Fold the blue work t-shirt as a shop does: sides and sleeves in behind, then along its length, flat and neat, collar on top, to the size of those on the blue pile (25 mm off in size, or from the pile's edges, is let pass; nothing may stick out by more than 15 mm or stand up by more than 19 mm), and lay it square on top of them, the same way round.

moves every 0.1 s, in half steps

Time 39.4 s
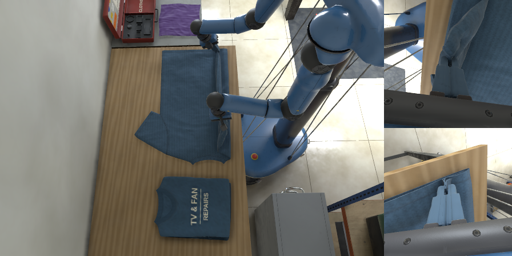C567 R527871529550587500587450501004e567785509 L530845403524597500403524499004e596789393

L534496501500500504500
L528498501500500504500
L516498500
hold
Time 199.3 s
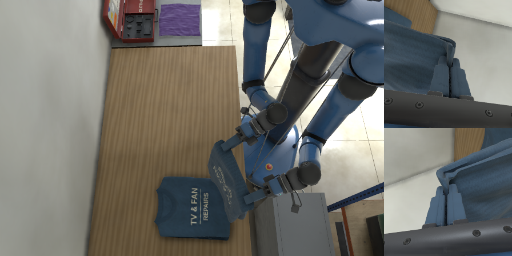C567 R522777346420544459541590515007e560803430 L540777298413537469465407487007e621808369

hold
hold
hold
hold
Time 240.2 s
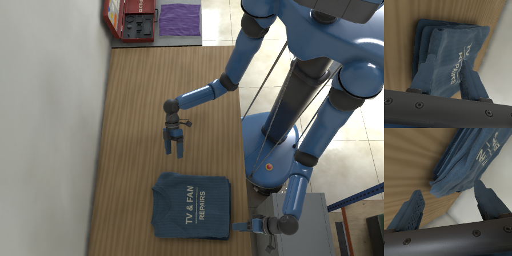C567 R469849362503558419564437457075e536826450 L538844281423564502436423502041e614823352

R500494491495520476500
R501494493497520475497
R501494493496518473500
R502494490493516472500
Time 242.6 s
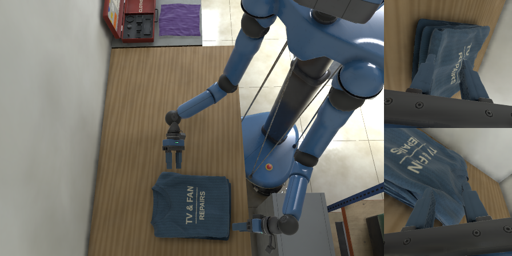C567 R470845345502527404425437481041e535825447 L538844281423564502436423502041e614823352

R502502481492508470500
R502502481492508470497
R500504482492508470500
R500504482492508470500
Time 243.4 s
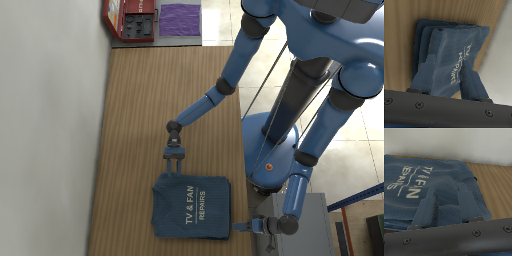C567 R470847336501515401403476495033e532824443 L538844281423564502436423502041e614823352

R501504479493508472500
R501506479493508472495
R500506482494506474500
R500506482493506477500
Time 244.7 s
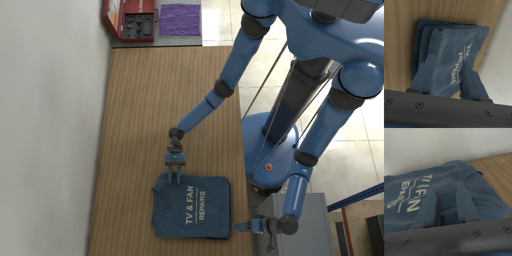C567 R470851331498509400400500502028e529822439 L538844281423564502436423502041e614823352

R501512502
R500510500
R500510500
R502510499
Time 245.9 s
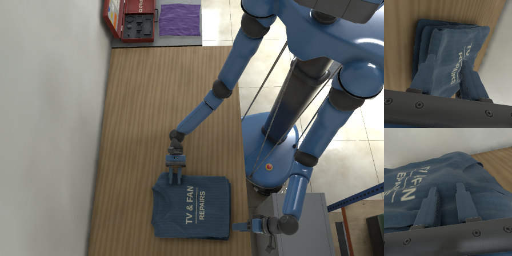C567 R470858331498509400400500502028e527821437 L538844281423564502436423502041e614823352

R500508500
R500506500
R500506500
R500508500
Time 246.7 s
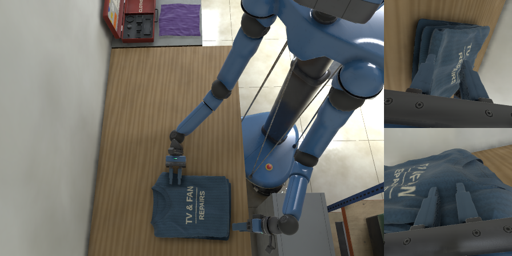C567 R470861331498509400400500502028e526820436 L538844281423564502436423502041e614823352

hold
hold
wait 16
R500502500
R500506500
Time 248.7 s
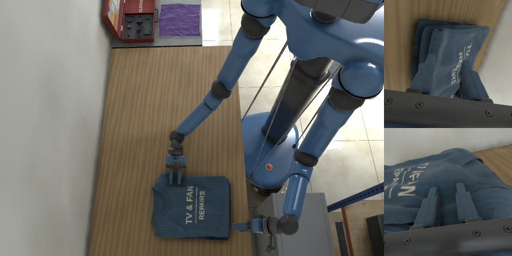C567 R470861331498509400400500502028e526820436 L538844281423564502436423502041e614823352

R500508500
R500508500502500499500
R500508500
hold
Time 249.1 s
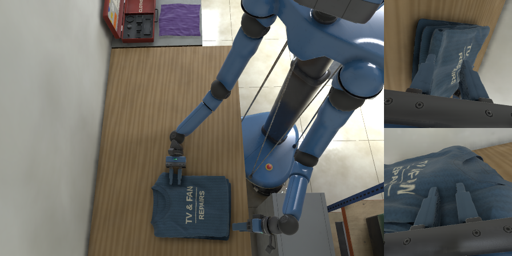C567 R470863331498509400400500502028e525820435 L538844281423564502436423502041e614823352

hold
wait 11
R500502496
R501502493
R500502491
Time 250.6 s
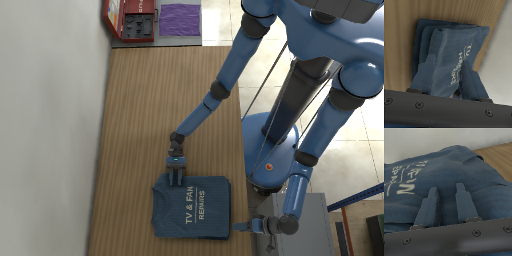C567 R470863330498509400400500502028e525819434 L538844281423564502436423502041e614823352

R499502489
R501502488
R501502488
R501502488
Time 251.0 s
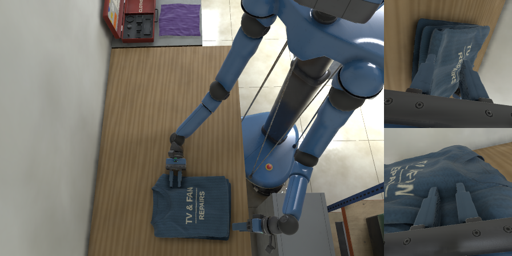C567 R470863328498509400400500502028e523818433 L538844281423564502436423502041e614823352

R501502488
R501502488498500501500
R500502491
hold
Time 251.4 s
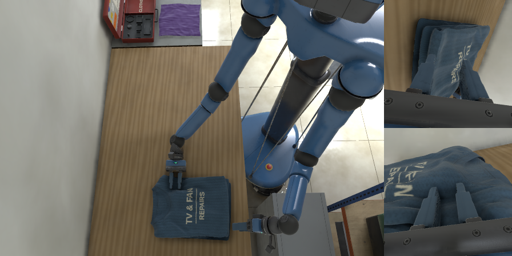C567 R470864326498508400400500502028e522817431 L538844281423564502436423502041e614823352

hold
hold
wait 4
R501492497
R501482497
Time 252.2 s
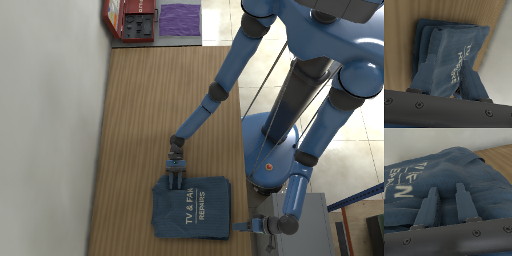C567 R470863326498508400400500502028e522817431 L538844281423564502436423502041e614823352

R500476496
R500472496
R501470497
R501470502
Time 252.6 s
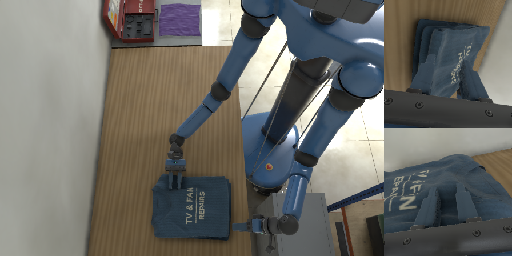C567 R470857325498509400400500502028e525819433 L538844281423564502436423502041e614823352

R502470504
R501474506501500502500
R504478512
R504478518
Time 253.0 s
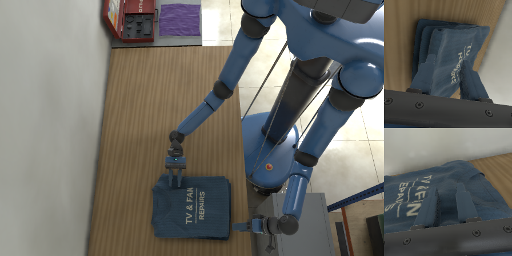C567 R471852327498509400400499502028e528821436 L538844281423564502436423502041e614823352

R506482526
R507484532
R508486534
R507488532
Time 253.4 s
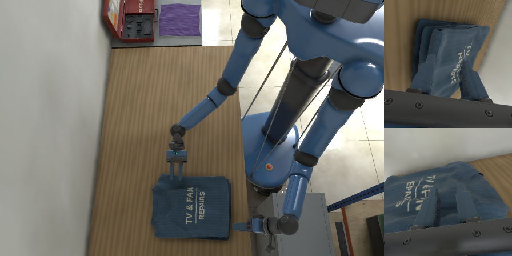C567 R472848334497509400400499503028e533824442 L538844281423564502436423502041e614823352

R507494528
R506496521499498498500
R502498513
R500500504500500500500
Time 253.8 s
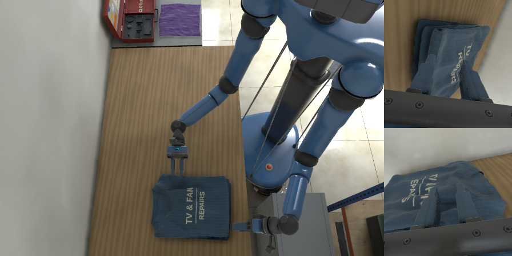C567 R473847338498509400400500502028e535825445 L538844281423564502436423502041e614823352

hold
hold
hold
R503498510500500500505
R503498519498500501511
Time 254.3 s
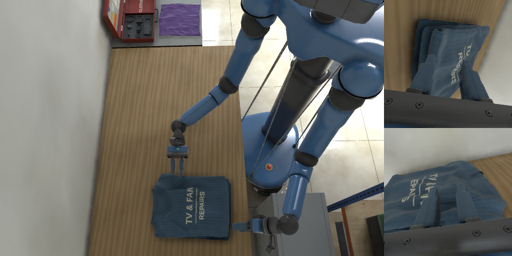C567 R473847338498509400400500502028e536826446 L538844281423564502436423502041e614823352

R503500528496500500500
R503502534496500500519
R505502538496500500500
R505502538496500500511
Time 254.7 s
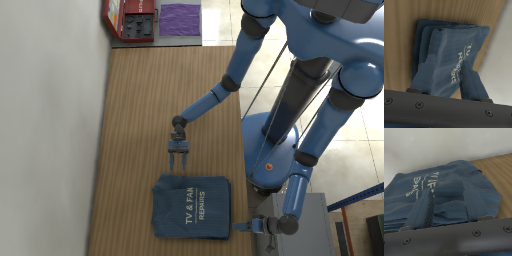C567 R474847346498506400400500502047e539827450 L538844281423564502436423502041e614823352

R508504538496500500500
R509506540496500500512
R509510540496502500500
R508512538496504500511
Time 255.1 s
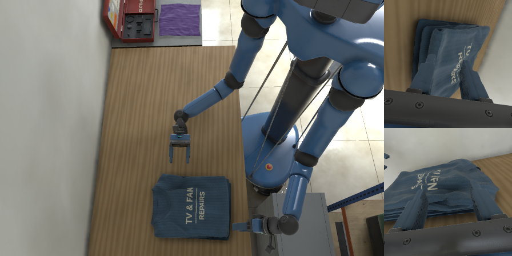C567 R476849355497503400400500503068e544828454 L538844281423564502436423502041e614823352

R510516538497504499500
R510518533498504501509
R508520530498504501500
R509520527497504499506
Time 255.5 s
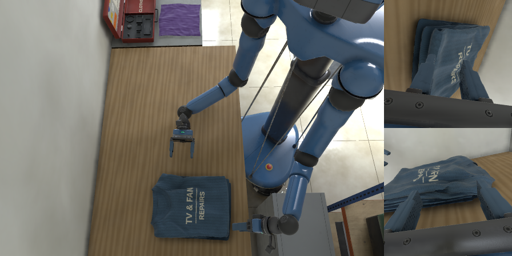C567 R478853362494501400400500506088e548829457 L538844281423564502436423502041e614823352

R508518521
R506514517
R504506509
R501502502
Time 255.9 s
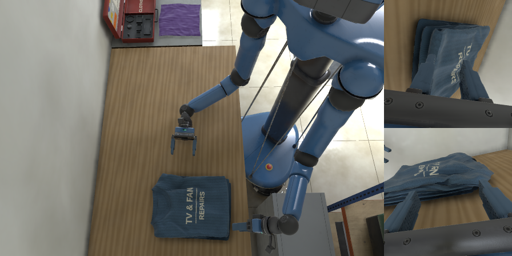C567 R479856366493500400400500507094e551829459 L538844281423564502436423502041e614823352

hold
hold
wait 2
L497498504495500498500
L494496510489502496500
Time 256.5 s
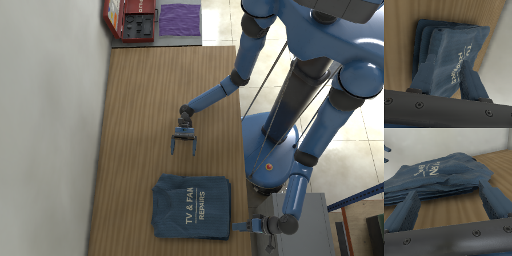C567 R479856366493500400400500507094e550829458 L537844281423564501436423503041e614823352

L491494513487504495500
L489492514484504495500
L487494515481502494500
L487494518479502493500
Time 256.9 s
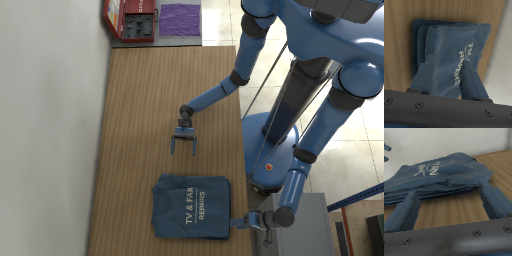C567 R479856366493500400400500507094e550829458 L535843284426567496433427512041e614825356

L487490520476504492500
L486490521476506492500
L484490521474506493500
L484490521471504492500
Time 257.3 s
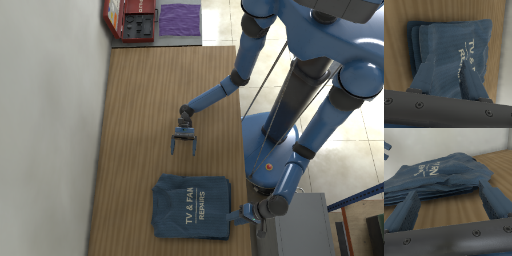C567 R479856366493500400400500507094e550829458 L532841288430570485430434527041e615826361

L483488524471504490500
L482486522471506490500
L482488522472506489500
L483488524473504491500
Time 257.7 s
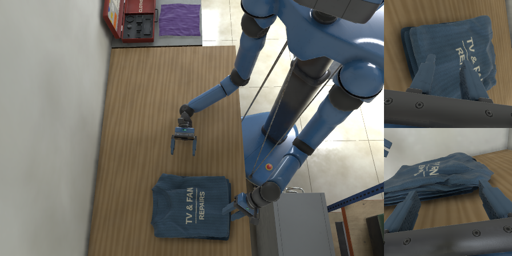C567 R479856366493500400400500507094e550829458 L528838294435570471426450545041e615827367

L483488524471506492500
L483488524471506490497
L482488522471504490500
L482488522471504492500
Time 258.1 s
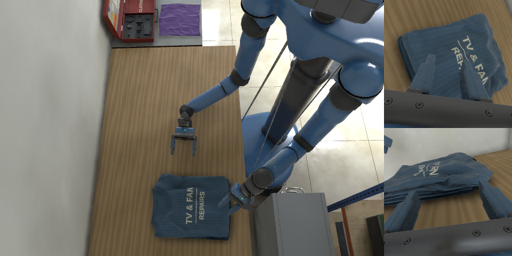C567 R479856366493500400400500507094e550829458 L524836299439567458425467557041e616828371

L482488522474506493500
L484488521476506492500
L487488520476504492500
L487488518479504493500
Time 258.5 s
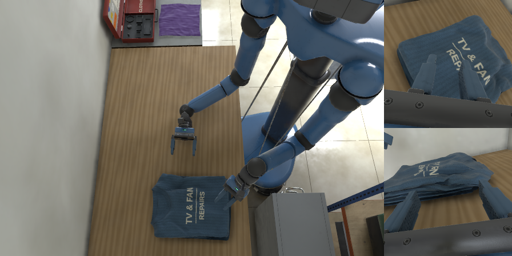C567 R479856366493500400400500507094e550829458 L520833304441561447426484565038e618828374

L486490516481504494500
L487492515481502494500
L491494513484502495500
L494494510489502496500
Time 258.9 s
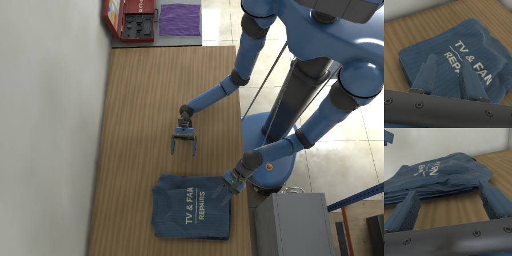C567 R479856366493500400400500507094e550829458 L518832307443556440427497568038e618828376

L496494504495502498500
hold
L500500500
hold
hold
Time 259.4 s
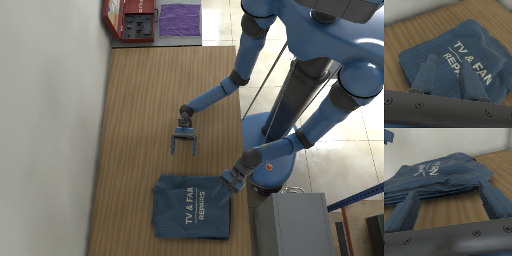C567 R479856366493500400400500507094e550829458 L517831308442555439427499569038e618828376

hold
hold
L500500500
hold
L500500500
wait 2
L488500499
L474500497
L462500496
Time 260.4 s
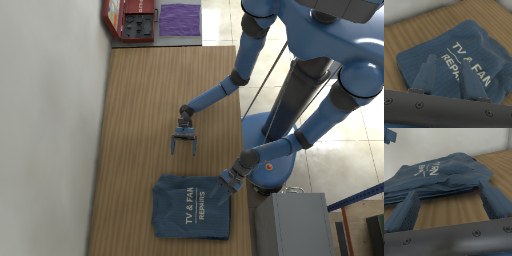C567 R479856366493500400400500507094e550829458 L515831308442555439427499569038e615828375

L456500497501502497500
L451498495
L448498494500502500500
L446500495500502500500
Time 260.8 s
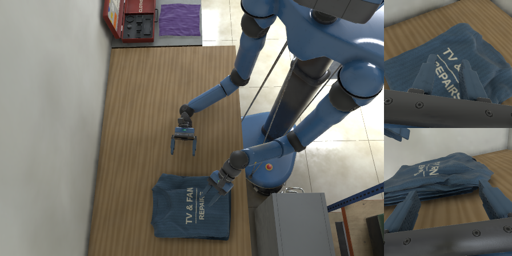C567 R479856366493500400400500507094e550829458 L505831306443556440428500569038e606826371

L449500496502502499500
L452498497502502499500
L455500495
L462500496502502499500
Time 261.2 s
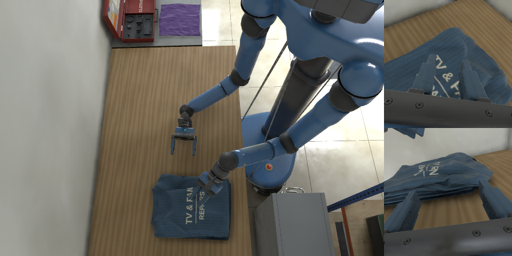C567 R479856366493500400400500507094e550829458 L493831305442557441429500570038e597823368

L470498499
L484498499
hold
hold
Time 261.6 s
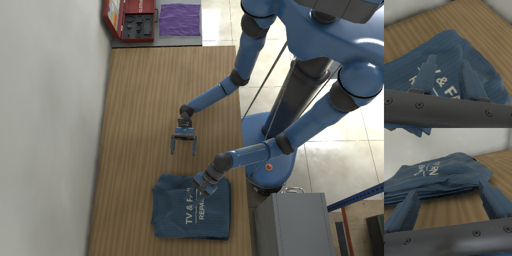C567 R479856366493500400400500507094e550829458 L488831305442557442429500571038e594821367

hold
hold
R494494492500500500495
R485490483500500500486
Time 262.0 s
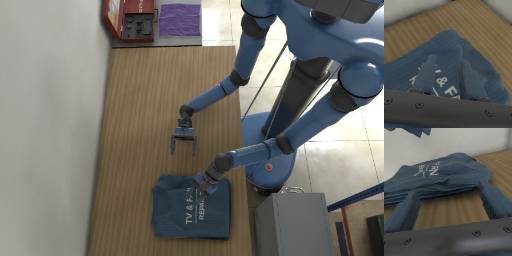C567 R479856366493500400400500507094e550829458 L488831305442557442429500571038e594821367

R480488477503498501500
R477488471504498500476
R476488465504498500500
R475488463503498501488
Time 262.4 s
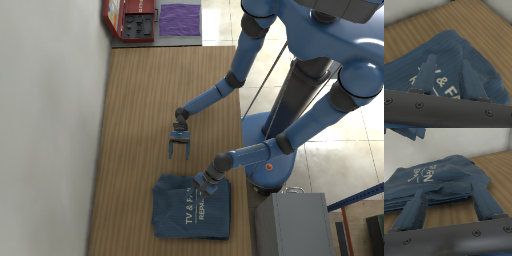C567 R473853359494503400400500506070e544828454 L488831305442557442429500571038e594821367

R475488459504498500500
R476490456504498500488
R477494453504496500500
R480498450504496500493
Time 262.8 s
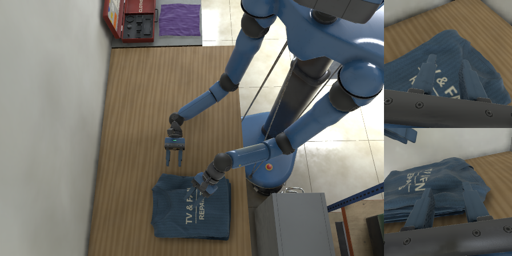C567 R468851349497505400400500503046e535826448 L489831305442557442429500571038e594821367

R481500443
R482504437502500499493
R483508439
R487510446503500501497
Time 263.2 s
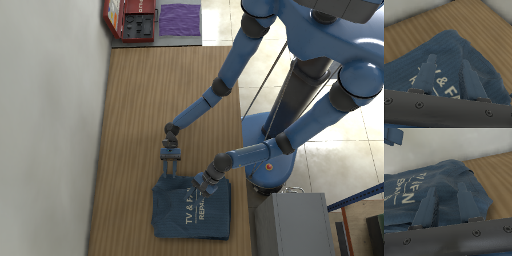C567 R464852336498507400400500502032e526821439 L488831305442557442429500571038e594821367

R493514463
R497518481502502499500
R500528491
R500536496
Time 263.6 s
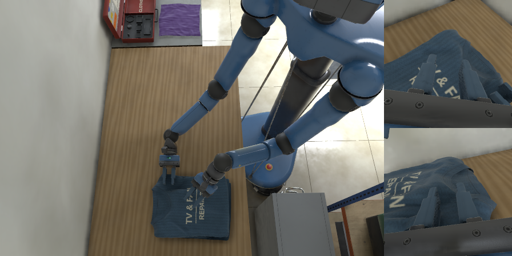C567 R463857330497508400400500503029e521818434 L488831305442557442429500571038e594821367

R499534498
R499532498
R500520500
hold
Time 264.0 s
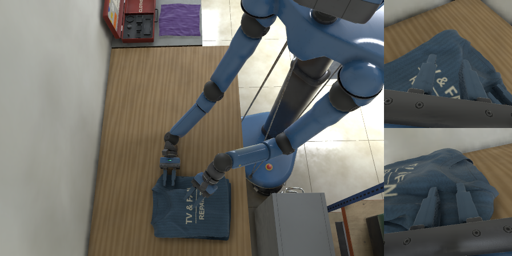C567 R463863329497508400400500503029e517814430 L488831305442557442429500571038e594821367

R501502497
R501502493
R502502490
R503502487
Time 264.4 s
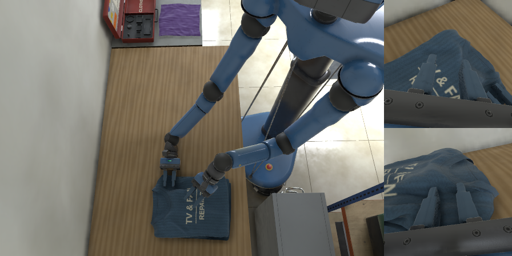C567 R463863328497508400400500503029e516813429 L489831305442557442429500571038e594821367

R502502486 L500500500
R503502487
R503500487
R502500490
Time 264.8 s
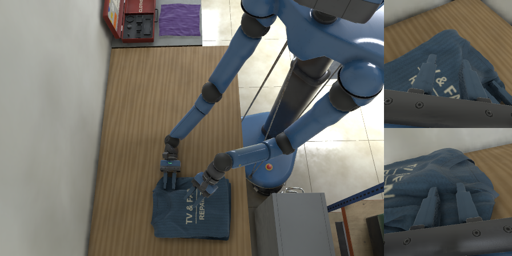C567 R463863326497508400400500503029e514811426 L489831305442557442429500571038e594821367

hold
hold
hold
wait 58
R499486498
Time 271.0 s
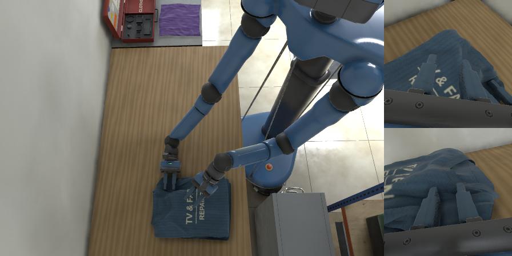C567 R463863325497508400400500503029e514811425 L489831305442557442429500571038e594821367

R500472500
R503464501501498502500
R503460501
R504464500
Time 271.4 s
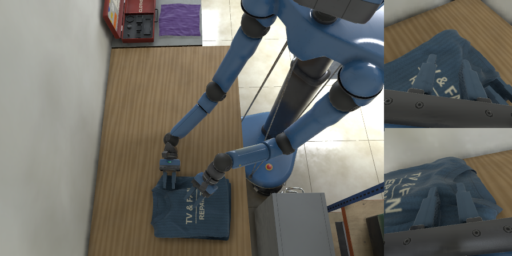C567 R464856325498509400400499502029e519816430 L489831305442557442429500571038e594821367

R511468499499500498505
R529472499
R549478500500500500509
R563484500
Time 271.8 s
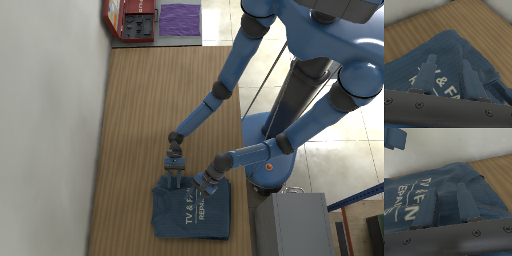C567 R470850325498509400400500502031e527820435 L488831305442557442429500571038e594821367

R569488499500500500509
R571496499
R570504497
R563512496
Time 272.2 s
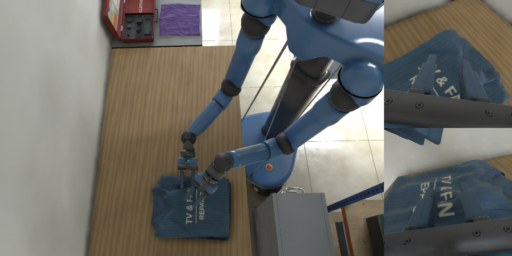C567 R487850324498509400400500502040e538825441 L489831305442557442429500571038e594821367

R555516498
R538520499
R520526499500498500503
R506532499
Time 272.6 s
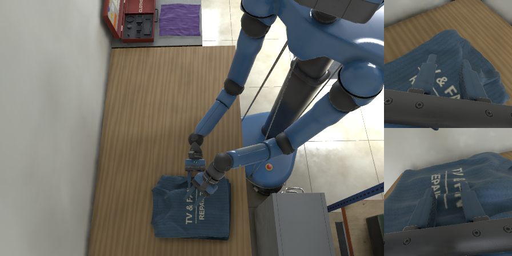C567 R494855324498509400400500502040e542826443 L489831305442557442429500571038e594821367

R500536500
R500536500
R500530500
R500518500500500500497
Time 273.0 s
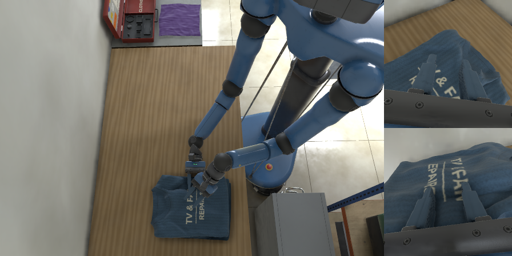C567 R494862324498509400400500502043e540825441 L488831305442557442429500571038e594821367

R500508500500500500490
R501504502500500500490
R501502502500502500490
R500502500502502499509
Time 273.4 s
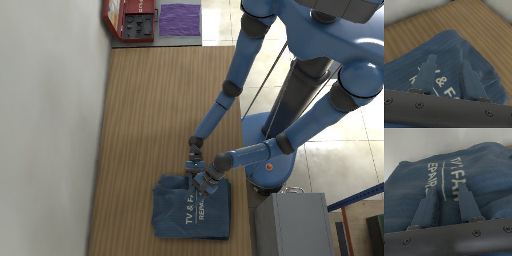C567 R494862324498508400400500502033e540825441 L489831305442557442429500571038e594821367

hold
hold
hold
hold
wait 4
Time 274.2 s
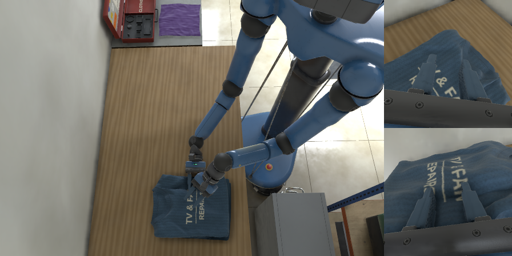C567 R494862324498509400400500502042e540825441 L489831305442557442429500571038e594821367

R501490502
R501476502
R500468500
R500466500498500501500
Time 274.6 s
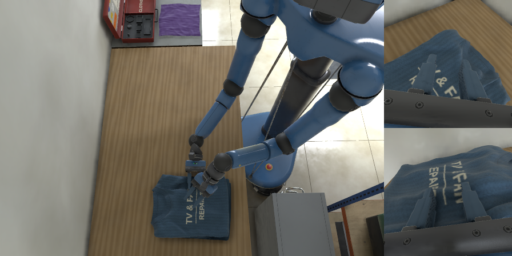C567 R494858324498509400400500502042e541826442 L488831305442557442429500571038e594822367

R503470501
R507474501
R522476500
R538480499
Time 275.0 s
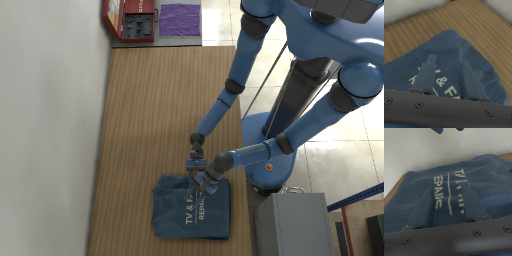C567 R496852324498509400400500502042e544827445 L488831305442557442429500571038e594821367

R549486500
R557490498
R559498498
R557504498
